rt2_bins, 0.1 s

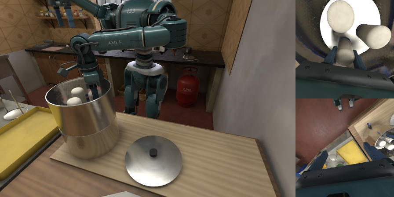R 405 -99 475, 0 0 -100, 0 100 0, 110. L 501 229 232, 0 0 -100, -39 -92 0, 47. Base. Camera 730 724 542, -62 -57 -53, -67 74 -2

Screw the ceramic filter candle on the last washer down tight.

0 128 128 128 128 128 128 0 128 128 129 128 128 119 166 128 128 128
